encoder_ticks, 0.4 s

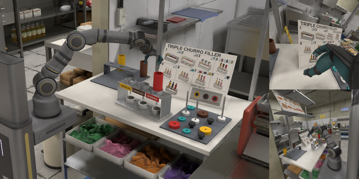R joints 30 31 -14 66 38 50 -8, 568 -290 209, 27 34 -90, 78 -63 0, 58, tips 12 4 105, 18 74 105, 3 74 105. Torso joints 503. Base. Camera -1021 -1308 890, 74 53 -41, 59 -81 3
2384,2398,1883,2800,2478,2615,1958,58,12,4,105,18,74,105,3,74,105,503,0,0,2048

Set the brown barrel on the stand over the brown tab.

2310,2459,1950,2812,2574,2457,2050,58,12,4,105,18,74,105,3,74,105,503,0,0,2048
